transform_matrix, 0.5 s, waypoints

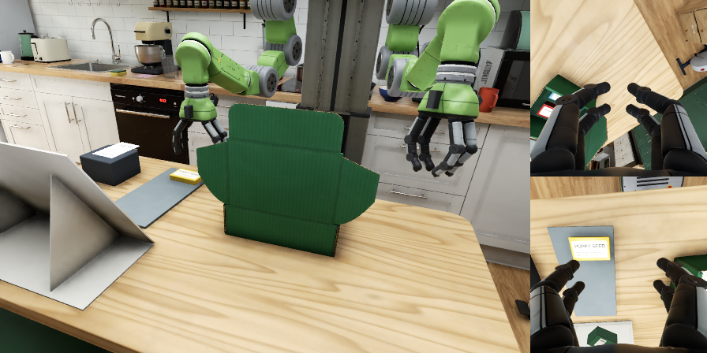R 432 -277 976, 1 1 -100, 5 100 1, 110, tips 19 -63 147, 18 62 147, -18 62 147, -18 -62 147. L 535 277 1069, 21 0 -98, 68 72 14, 23, tips 18 20 146, 18 -20 147, -18 -20 147, -18 20 147. Base. Camera 1168 159 1309, -85 -29 -44, -33 94 3
right matrix: -0.999 0.045 0.005 0.432 0.046 0.999 0.006 -0.277 -0.005 0.006 -1.000 0.976; gripper: 0.110; thumb: 0.019 -0.063 0.147; index: 0.018 0.062 0.147; middle: -0.018 0.062 0.147; ring: -0.018 -0.062 0.147
left matrix: -0.700 0.684 0.207 0.535 0.699 0.715 -0.001 0.277 -0.149 0.145 -0.978 1.069; gripper: 0.023; thumb: 0.018 0.020 0.146; index: 0.018 -0.020 0.147; middle: -0.018 -0.020 0.147; ring: -0.018 0.020 0.147
base: 0.000 0.000 0.000

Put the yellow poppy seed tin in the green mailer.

right matrix: -0.998 0.064 -0.002 0.409 0.064 0.998 0.000 -0.338 0.002 0.000 -1.000 0.973; index: 0.018 0.063 0.147; middle: -0.018 0.063 0.147; ring: -0.018 -0.063 0.147
left matrix: -0.700 0.684 0.207 0.535 0.699 0.715 0.000 0.277 -0.148 0.145 -0.978 1.069; gripper: 0.024
